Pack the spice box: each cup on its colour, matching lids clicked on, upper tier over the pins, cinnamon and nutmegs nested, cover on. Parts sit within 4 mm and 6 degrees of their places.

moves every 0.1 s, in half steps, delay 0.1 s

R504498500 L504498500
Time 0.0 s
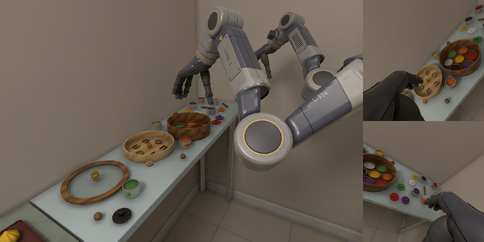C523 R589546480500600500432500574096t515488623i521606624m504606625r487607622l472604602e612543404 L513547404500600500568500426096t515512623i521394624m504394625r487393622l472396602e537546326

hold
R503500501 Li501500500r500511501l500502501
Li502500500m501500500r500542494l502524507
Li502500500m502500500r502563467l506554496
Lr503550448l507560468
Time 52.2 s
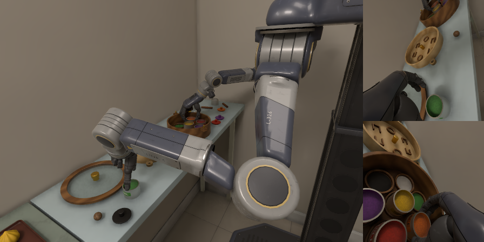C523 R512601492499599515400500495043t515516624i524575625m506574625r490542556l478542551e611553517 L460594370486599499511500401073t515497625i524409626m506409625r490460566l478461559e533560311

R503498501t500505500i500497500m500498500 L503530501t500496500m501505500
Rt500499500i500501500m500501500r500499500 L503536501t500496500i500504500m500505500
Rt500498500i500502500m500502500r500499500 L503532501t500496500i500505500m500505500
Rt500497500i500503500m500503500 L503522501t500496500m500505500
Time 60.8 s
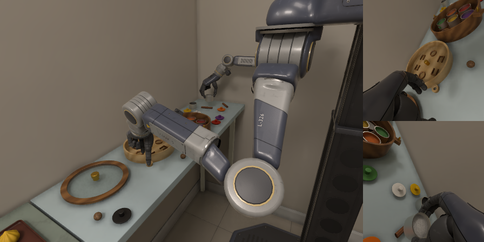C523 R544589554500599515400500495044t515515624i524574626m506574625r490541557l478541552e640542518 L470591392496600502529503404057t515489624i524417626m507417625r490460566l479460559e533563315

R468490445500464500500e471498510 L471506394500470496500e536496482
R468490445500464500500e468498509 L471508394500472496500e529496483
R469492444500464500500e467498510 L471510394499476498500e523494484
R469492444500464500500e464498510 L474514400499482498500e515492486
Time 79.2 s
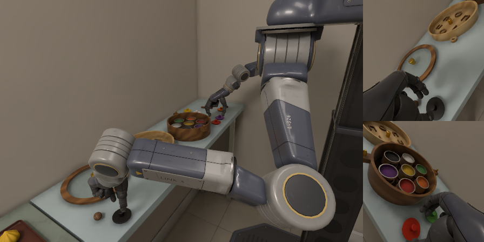C523 R546598496500600500401500517053t515512625i524580626m506580626r490540566l479539560e645535519 L458598348500600500559500419032t515477625i523430626m507430625r490460566l479461559e544562309

Rt500509500i500494500
R503500501t500504500i500496500
Rm500499499
Rt500502500
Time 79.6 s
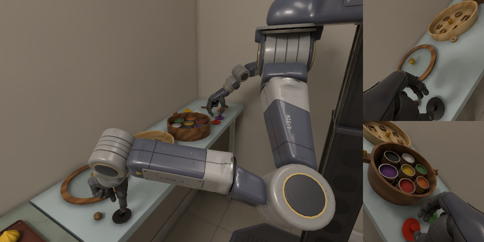C523 R546598496500600500401500517025t515526625i524567626m506566626r490540566l479539560e645535519 L458598348500600500559500419032t515477625i523430626m507430625r490460566l479461559e544562309

hold
R502502499
R502506499
R502508499
R503512501
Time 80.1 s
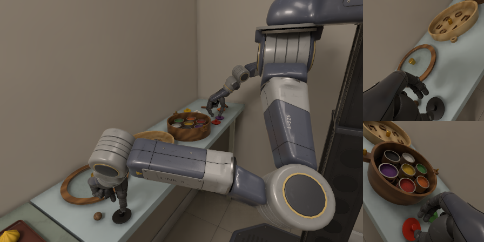C523 R546599496500600500401500517022t515528625i524566626m506565625r490540566l479539560e645536519 L458598348500600500559500419032t515477625i523430626m507430625r490460566l479461559e544562309

R503514501
R502514499
R502516499
R502516499
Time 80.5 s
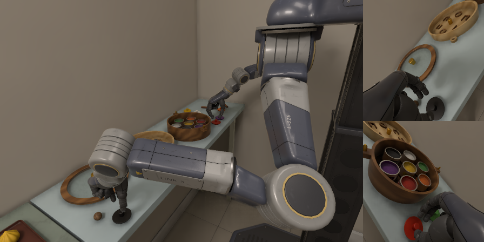C523 R546602496500600500401500517022t515528625i524566626m506565625r490540566l479539560e645538518 L458598348500600500559500419032t515477625i523430626m507430625r490460566l479461559e544562309

R502516499
R502516499
R503512501
R503508501
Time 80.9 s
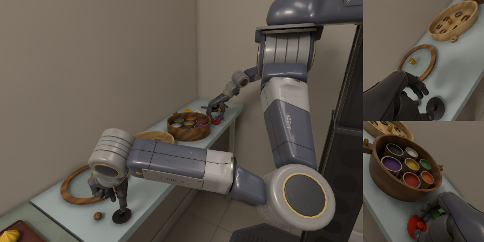C523 R546605496500600500401500517022t515528625i524566626m506565625r490540566l479539560e645540517 L458598348500600500559500419032t515477625i523430626m507430625r490460566l479461559e544562309

hold
hold
R502500499t500506500i500494500m500496501
R503498501
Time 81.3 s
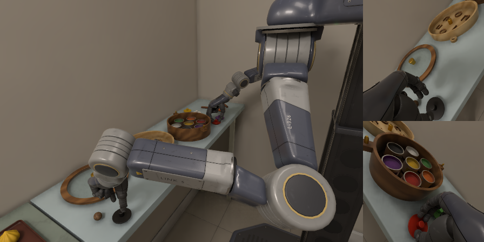C523 R546606496500600500401500517022t515529625i524565626m506565625r490540566l479539560e645541517 L458598348500600500559500419032t515477625i523430626m507430625r490460566l479461559e544562309

Rt500506500i500493500m500495500
Rt500506499i500493499m500494499
Rt500506500i500493500m500494500
R502498499t500501500i500499500m500495500
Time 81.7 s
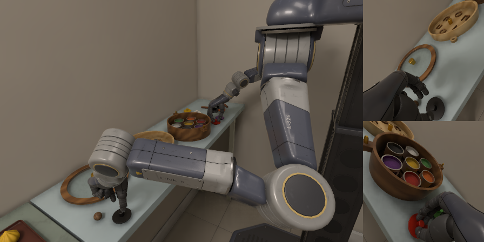C523 R546606496500600500401500517009t515534625i524557626m506559625r490540566l479539560e645540517 L458598348500600500559500419032t515477625i523430626m507430625r490460566l479461559e544562309

Rt501506498i499497499m500498499
Rt502515494i498493496m500495496r500501498l501501498
Rt502521492i498490496m500493495r500500497l501500497
Rr500500497l501500497
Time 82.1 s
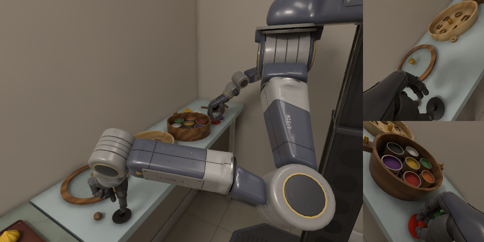C523 R546606496500600500401500517006t515536624i524557626m506558625r490541565l479539559e645540517 L458598348500600500559500419032t515477625i523430626m507430625r490460566l479461559e544562309

Ri498489496m499491496r500500497l501500497
Ri497489496r500500497
Rt503519493r500500497l500500498
R502496499t503520492r500500497l500500498
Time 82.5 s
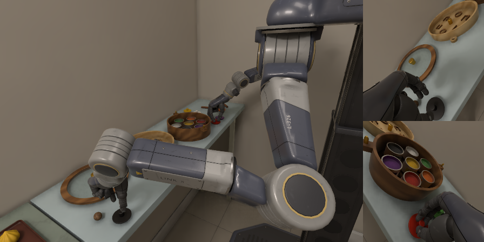C523 R546606496500600500401500517005t514536624i525556625m506557625r490540561l479539555e645541517 L458598348500600500559500419032t515477625i523430626m507430625r490460566l479461559e544562309

R502480499l500500498
R499458498t503521492m500491496r500501497l500501498
R492434493500508500500i497488495l500501498
R482420485500516500500e465484520
